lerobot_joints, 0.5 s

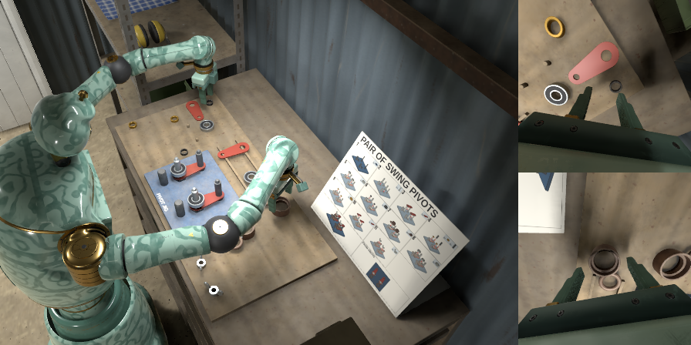R joints 102 18 -78 56 -140 123 56, 652 -166 67, 0 0 -100, -88 -48 0, 77. L joints 105 43 -84 60 129 -120 11, 629 375 70, -1 -1 -100, 74 68 -2, 45. Torso joints 228. Base. Camera 207 -960 1233, 28 59 -75, 90 -44 -1
{"right_j1.pos": 101.6, "right_j2.pos": 18.4, "right_j3.pos": -77.8, "right_j4.pos": 55.9, "right_j5.pos": -140.4, "right_j6.pos": 122.7, "right_j7.pos": 55.7, "right_grip.pos": 70, "left_j1.pos": 104.6, "left_j2.pos": 42.8, "left_j3.pos": -83.8, "left_j4.pos": 59.8, "left_j5.pos": 129.2, "left_j6.pos": -120.3, "left_j7.pos": 10.6, "left_grip.pos": 41, "t1.pos": 228.3, "forward.pos": 0.0, "left.pos": 0.0, "turn_left.pos": 0.0}

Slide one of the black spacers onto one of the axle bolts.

{"right_j1.pos": 101.6, "right_j2.pos": 18.3, "right_j3.pos": -77.8, "right_j4.pos": 55.8, "right_j5.pos": -140.4, "right_j6.pos": 122.8, "right_j7.pos": 55.6, "right_grip.pos": 70, "left_j1.pos": 103.3, "left_j2.pos": 40.2, "left_j3.pos": -82.3, "left_j4.pos": 51.5, "left_j5.pos": 125.5, "left_j6.pos": -118.8, "left_j7.pos": 3.8, "left_grip.pos": 41, "t1.pos": 228.4, "forward.pos": -0.1, "left.pos": 0.0, "turn_left.pos": 0.0}
